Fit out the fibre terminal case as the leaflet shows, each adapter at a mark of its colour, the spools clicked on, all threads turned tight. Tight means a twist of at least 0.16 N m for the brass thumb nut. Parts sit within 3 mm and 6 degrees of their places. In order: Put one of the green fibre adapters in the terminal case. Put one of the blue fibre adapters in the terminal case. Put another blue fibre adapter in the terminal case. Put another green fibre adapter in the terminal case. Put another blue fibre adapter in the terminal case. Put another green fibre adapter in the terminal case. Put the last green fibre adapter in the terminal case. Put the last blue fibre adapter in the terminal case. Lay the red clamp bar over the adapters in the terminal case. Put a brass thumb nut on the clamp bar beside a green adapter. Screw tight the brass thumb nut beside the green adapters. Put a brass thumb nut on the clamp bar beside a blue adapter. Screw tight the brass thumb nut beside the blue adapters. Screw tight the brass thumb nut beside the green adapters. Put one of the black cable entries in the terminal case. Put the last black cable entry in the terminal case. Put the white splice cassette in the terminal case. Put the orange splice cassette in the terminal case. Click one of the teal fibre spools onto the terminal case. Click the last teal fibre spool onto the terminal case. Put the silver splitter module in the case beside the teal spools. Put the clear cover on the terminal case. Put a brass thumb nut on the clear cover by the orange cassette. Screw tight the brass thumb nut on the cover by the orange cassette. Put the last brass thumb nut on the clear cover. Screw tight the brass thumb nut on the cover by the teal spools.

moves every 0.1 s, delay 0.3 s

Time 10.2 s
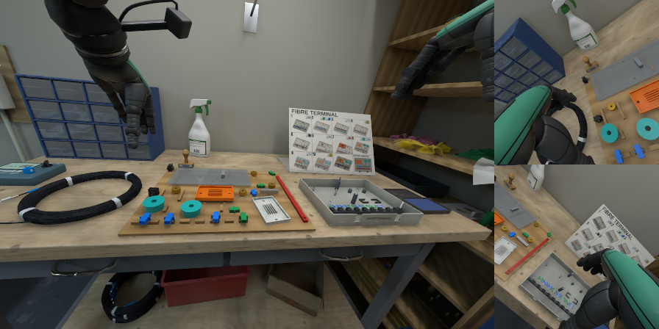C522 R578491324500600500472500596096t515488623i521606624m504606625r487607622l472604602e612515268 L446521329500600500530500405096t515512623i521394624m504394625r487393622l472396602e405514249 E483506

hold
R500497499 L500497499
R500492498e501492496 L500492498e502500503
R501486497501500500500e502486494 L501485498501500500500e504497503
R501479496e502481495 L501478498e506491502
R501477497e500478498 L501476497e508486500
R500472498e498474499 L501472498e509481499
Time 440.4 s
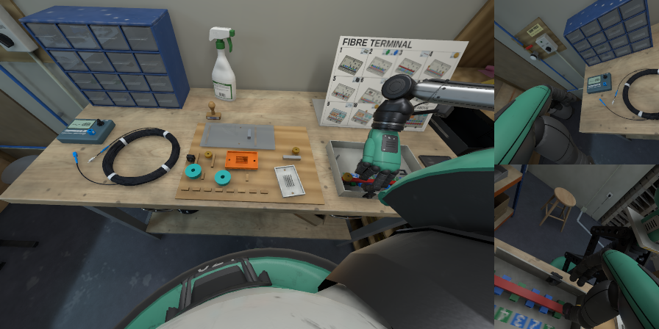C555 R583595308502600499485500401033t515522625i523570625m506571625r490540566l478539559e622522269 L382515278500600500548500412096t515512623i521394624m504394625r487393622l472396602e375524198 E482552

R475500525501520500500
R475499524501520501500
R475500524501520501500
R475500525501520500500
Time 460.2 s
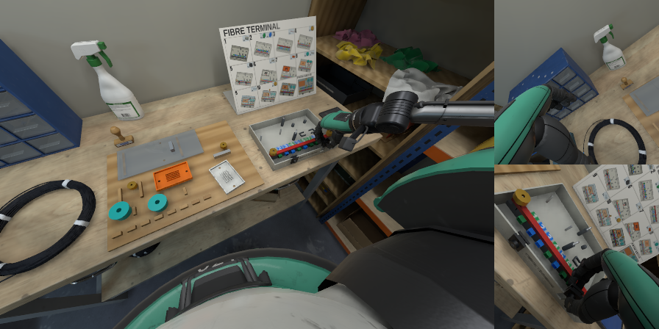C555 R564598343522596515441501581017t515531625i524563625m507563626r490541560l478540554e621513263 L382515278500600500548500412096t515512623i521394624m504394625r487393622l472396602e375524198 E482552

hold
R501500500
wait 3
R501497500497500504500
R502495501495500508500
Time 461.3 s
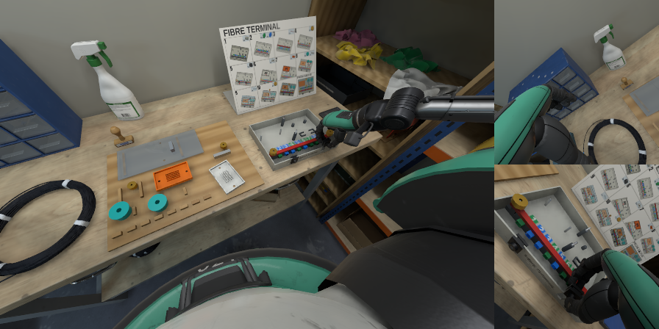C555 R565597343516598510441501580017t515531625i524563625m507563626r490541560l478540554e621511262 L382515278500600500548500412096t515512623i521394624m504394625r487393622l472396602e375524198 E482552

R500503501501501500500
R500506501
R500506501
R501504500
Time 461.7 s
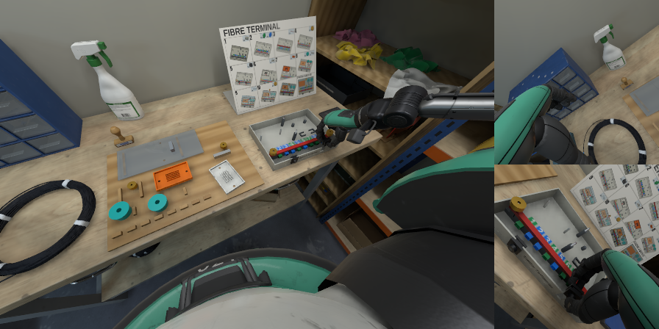C555 R565597343515598510441501580017t515531625i524563625m507563626r490541560l478540554e621510262 L382515278500600500548500412096t515512623i521394624m504394625r487393622l472396602e375524198 E482552

R501502499
R501501498
R500501499
R500501500
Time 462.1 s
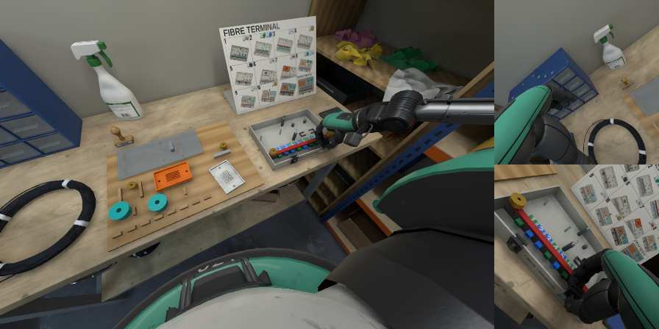C555 R565599344515598510441500581017t515531625i524563625m507563626r490541560l478540554e621512262 L382515278500600500548500412096t515512623i521394624m504394625r487393622l472396602e375524198 E482552

R499502500
hold
R499500500499500502500
R499500500498500504500
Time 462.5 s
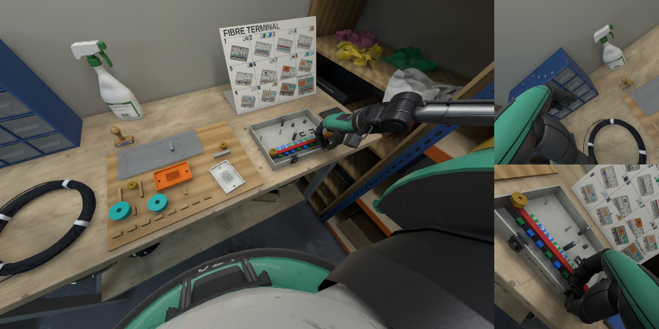C555 R565599344515598510441500581017t515531625i524563625m507563626r490541560l478540554e621512262 L382515278500600500548500412096t515512623i521394624m504394625r487393622l472396602e375524198 E482552

R501500500497500507500
R503500501496500510500e499498499
R505501502495500513500
R506502503495500514500
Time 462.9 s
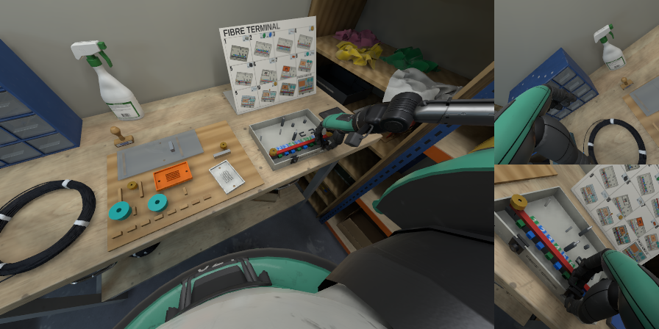C555 R565600343511599508441500581017t515531625i524563625m507563626r490541560l478540554e621512263 L382515278500600500548500412096t515512623i521394624m504394625r487393622l472396602e375524198 E482552

R506503503495501511500
R504502503497500508500
R502502501498500505500
hold
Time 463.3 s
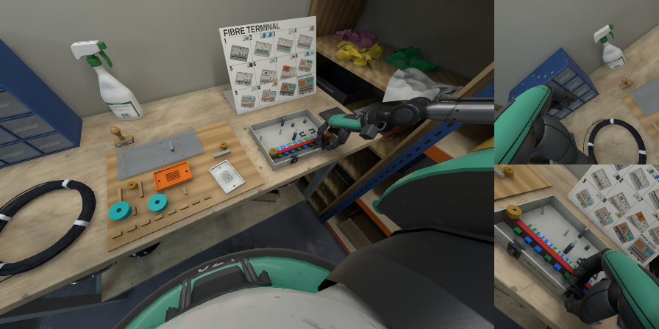C555 R566601344493600501441496581017t515531625i524563625m507563626r490541560l478540554e621511262 L382515278500600500548500412096t515512623i521394624m504394625r487393622l472396602e375524198 E482552

R500500500
hold
R500499500501500499500
R500496500501500497500
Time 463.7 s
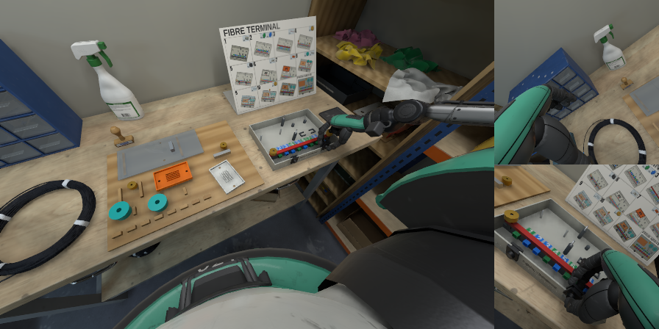C555 R566601344487599498442494581017t516531625i524563625m507563626r490541560l478540554e622514262 L382515278500600500548500412096t515512623i521394624m504394625r487393622l472396602e375524198 E482552

R499492500502500495500
R497493498504500490500
R495496497506499486500
R493498496506498485500
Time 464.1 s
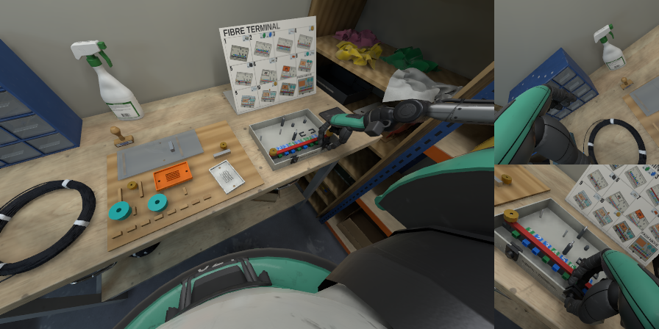C555 R566600344490599499442495581017t516531625i524563625m507563626r490541560l478540554e622513262 L382515278500600500548500412096t515512623i521394624m504394625r487393622l472396602e375524198 E482552

R494498498507499485500
R495499498507499485500
R496498499507499485500
R498498499505499490500
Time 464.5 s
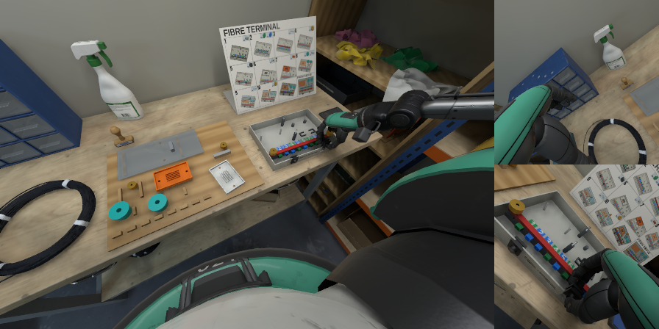C555 R565599343509599507440500580017t515531625i524563625m507563626r490541560l478540554e620508263 L382515278500600500548500412096t515512623i521394624m504394625r487393622l472396602e375524198 E482552

R499499500
hold
hold
R502499500499501501500
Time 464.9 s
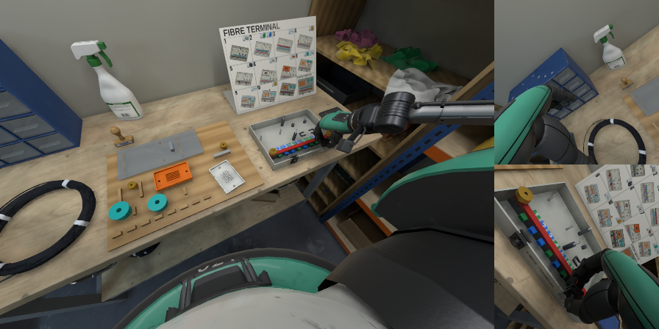C555 R564598344525596516440502580017t515531625i524563625m507563626r490541560l478540554e621511264 L382515278500600500548500412096t515512623i521394624m504394625r487393622l472396602e375524198 E482552

R502498501498501503500
R502500501
R501502501499500501500
R500503500
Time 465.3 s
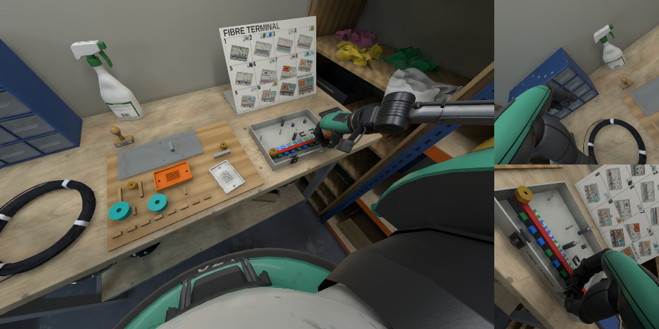C555 R565598344525596516440503580017t515531625i524563625m507563626r490541560l478540554e621511264 L382515278500600500548500412096t515512623i521394624m504394625r487393622l472396602e375524198 E482552

R500503500
R500502499
R500501498
R500501499
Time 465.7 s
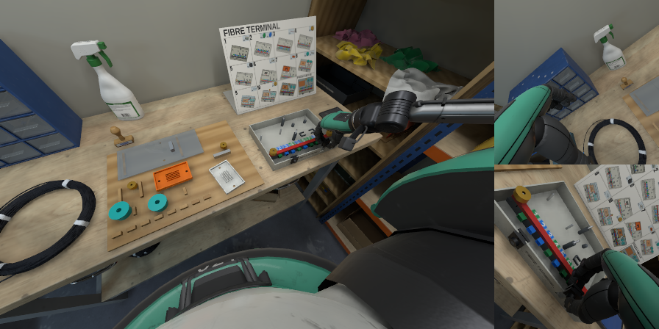C555 R565598344523596514440503580017t515531625i524563625m507563626r490541560l478540554e621511264 L382515278500600500548500412096t515512623i521394624m504394625r487393622l472396602e375524198 E482552

R500502500
R499502500
hold
R499500499499500502500
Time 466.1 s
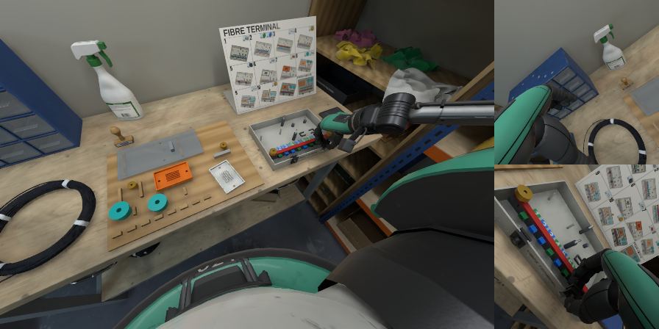C555 R565599344523596514440503580017t515531625i524563625m507563626r490541560l478540554e621511264 L382515278500600500548500412096t515512623i521394624m504394625r487393622l472396602e375524198 E482552

R499499500498500504500
R501500500497500507500
R503501501496500510500
R505501502494501512500
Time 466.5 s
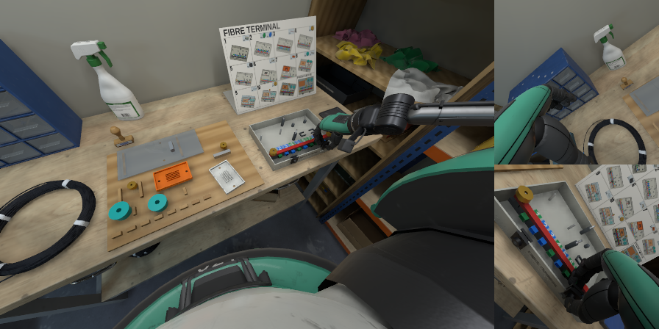C555 R565600343522597513440502580017t515531625i524563625m507563626r490541560l478540554e621511264 L382515278500600500548500412096t515512623i521394624m504394625r487393622l472396602e375524198 E482552

R506501503494501514500
R506502503496501512500
R505503503497501508500
R502502502498500504500
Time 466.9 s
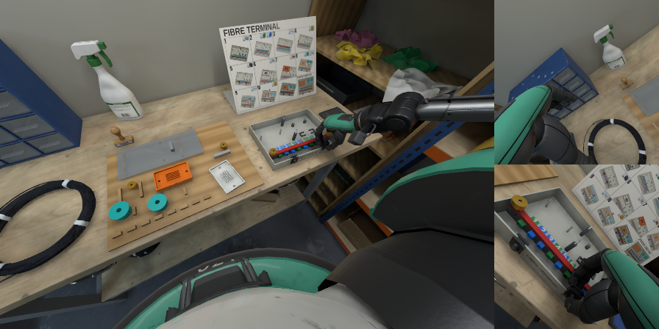C555 R565600343509599507440500580017t515531625i524563625m507563626r490541560l478540554e620509264 L382515278500600500548500412096t515512623i521394624m504394625r487393622l472396602e375524198 E482552

Re500499501
hold
hold
R499500499503500497500i500498500
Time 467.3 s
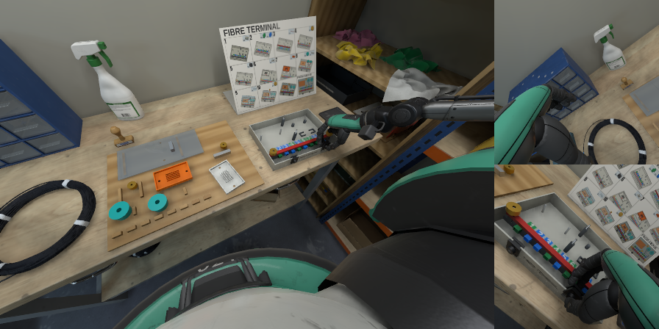C555 R566601344497600501441497580017t515531625i524563625m507563626r490541560l478540554e620509264 L382515278500600500548500412096t515512623i521394624m504394625r487393622l472396602e375524198 E482552

R498500498505499493500m499495498
R497502498504499493500
R497502499503500494500i500499500
R498503500m500496498
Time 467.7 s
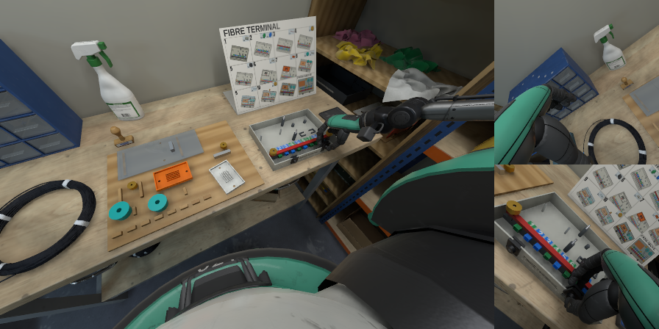C555 R566602344498600503441497580017t515531625i524563625m507563626r490541560l478540554e619507265 L382515278500600500548500412096t515512623i521394624m504394625r487393622l472396602e375524198 E482552

Rt500504499
hold
R500500500
hold
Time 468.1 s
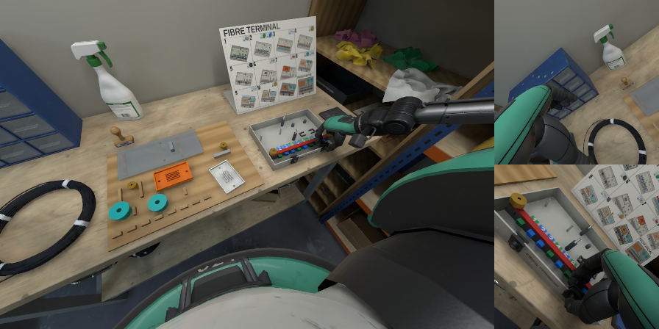C555 R565602344507599508440498580017t515531625i524562625m506563625r490541560l478540554e619507266 L382515278500600500548500412096t515512623i521394624m504394625r487393622l472396602e375524198 E482552

R500500500
R500501500
R500503500
R500506501
R500507501
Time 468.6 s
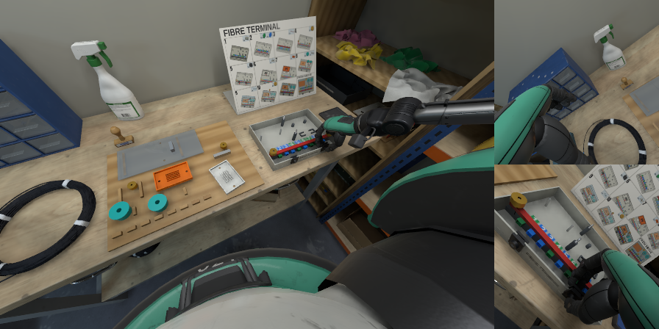C555 R565603344507599508440498580017t515530625i524562625m507562625r490541560l478540554e619507266 L382515278500600500548500412096t515512623i521394624m504394625r487393622l472396602e375524198 E482552

R500507500
R500506500
R500505500t500504499m500498499
Rt500501500m500499500
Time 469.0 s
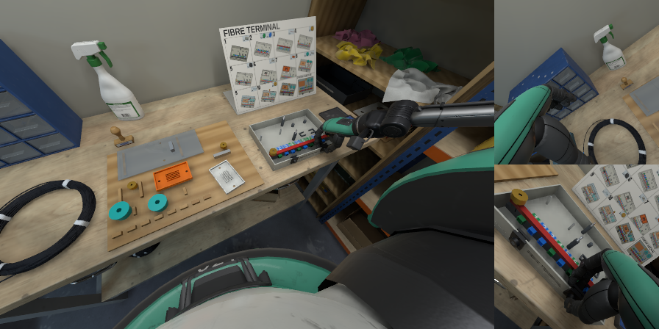C555 R566605344507599508440498580017t515530625i524562625m507562625r490541560l478540554e619509267 L382515278500600500548500412096t515512623i521394624m504394625r487393622l472396602e375524198 E482552

Rt500499500i500501500m500501500
Rt500498500i500502500m500502500
Rt500498500i500503500m500502500
Rt500498500i500503500m500503500
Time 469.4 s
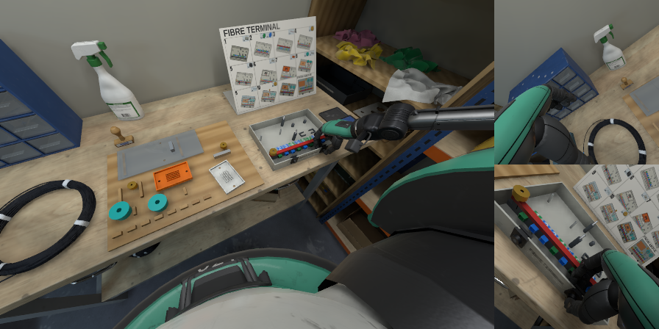C555 R566606344507599508440498580017t515530625i524562625m507563625r490541560l478540554e620510267 L382515278500600500548500412096t515512623i521394624m504394625r487393622l472396602e375524198 E482552

Rt500495500i500505500m500507501r500500501l500500501
Rt500496500m500508501r500500502l500499502
Ri500503500m500509501r500500503l500499504
Rm499509501r500500503
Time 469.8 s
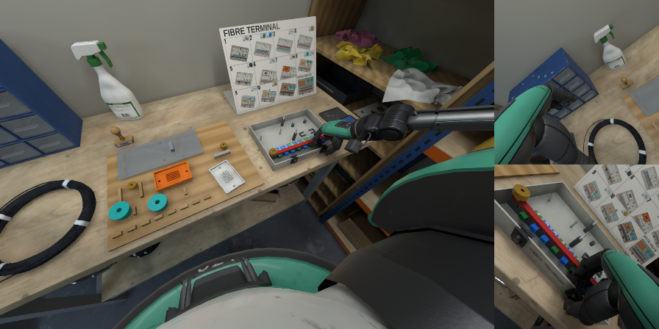C555 R566607344507599508440498580022t515527625i524565625m507563624r490541560l478540554e620511267 L382515278500600500548500412096t515512623i521394624m504394625r487393622l472396602e375524198 E482552

Rm499509502l501499502
Ri500501500m499510502r500500502l501500502
R500498501t500498499i500503500m500512502
R500496501m500514502
R500494502t500498500m500513502r500499501
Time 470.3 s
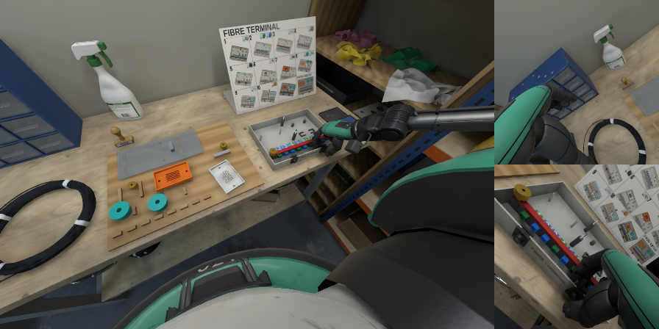C555 R566607344507599508440498580028t515524625i524569625m506566624r490541564l478539558e620510267 L382515278500600500548500412096t515512623i521394624m504394625r487393622l472396602e375524198 E482552

R500492502t500498500i500502500m500510501
R499488501t500496501i500504501m500510501
R499477500t500491500i500509500m500513499
R498466500500499500500t500486500i500514500m500509499
